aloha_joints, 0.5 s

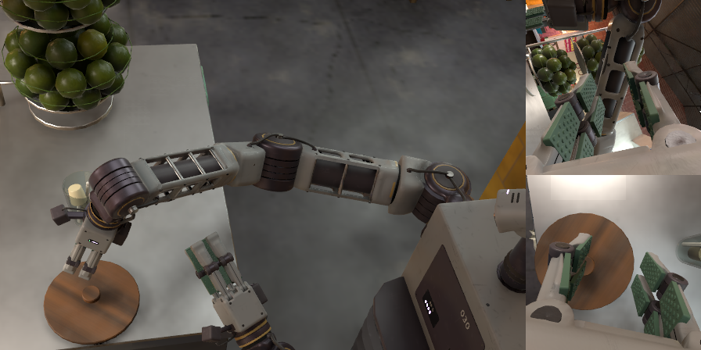R joints 92 21 -58 60 -123 106 -131, 767 -201 117, 31 -11 -94, -35 -94 0, 60. L joints 58 31 -60 115 -51 -11 -150, 560 -122 214, 42 -79 45, -14 43 89, 36. Torso joints 492. Camera 683 498 1190, -20 -61 -77, -98 18 11
[1.012, 0.534, -1.044, 2.006, -0.889, -0.193, -2.620, 0.32, 1.598, 0.363, -1.017, 1.042, -2.141, 1.850, -2.283, 0.53, 0.492]

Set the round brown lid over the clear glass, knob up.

[1.012, 0.535, -1.044, 2.007, -0.889, -0.193, -2.620, 0.32, 1.584, 0.314, -1.041, 1.063, -2.144, 1.848, -2.213, 0.53, 0.492]
